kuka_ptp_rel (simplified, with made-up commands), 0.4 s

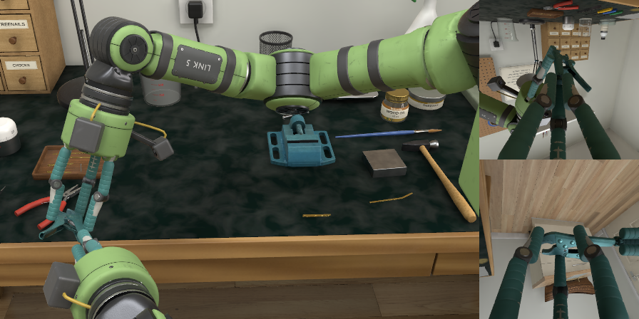R joints 58 33 -38 84 -113 88 158, 609 -165 135, 32 39 -86, -81 59 -3, 41. L joints 64 31 -81 92 -92 11 -173, 576 -85 149, 42 -87 -24, 75 48 -45, 9. Torso joints 688. Camera 410 411 601, -3 -83 -56, -100 3 0

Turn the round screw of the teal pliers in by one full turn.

R: GRIP(31.7)
L: PTP_REL {A1 -0.20, A2 -0.06, A3 0.07, A4 -0.16, A5 0.82, A6 -0.21, A7 -1.02}
L: GRIP(32.1)
